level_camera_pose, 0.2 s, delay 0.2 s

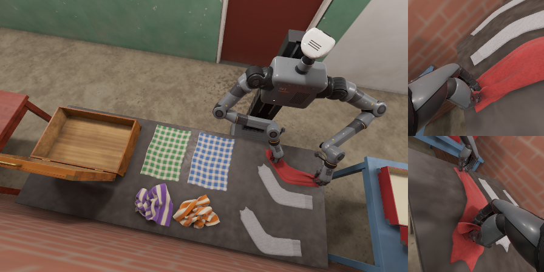R 507 1220 376, 3 100 -5, 42 -5 -91, 11, tips 17 33 123, 25 60 125, 6 62 125, -14 66 123. L 752 1220 230, 0 100 -2, 16 2 99, 4, tips 16 -38 123, 24 -57 125, 6 -60 124, -14 -62 122. Base. Camera 1999, 2 92 39, 100 -3 0
R627805344503600495542495409011t500500500i500500500m500500500r500500500 L688805308500600498516502599004t500500500i500500500m500500500r500500500 B500500500

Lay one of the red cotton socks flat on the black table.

R626805345503600495541495409068t500474501i503533497m500530497r498517498 L688805307500600497516503599053t501523500i503474498m500477499r498486499
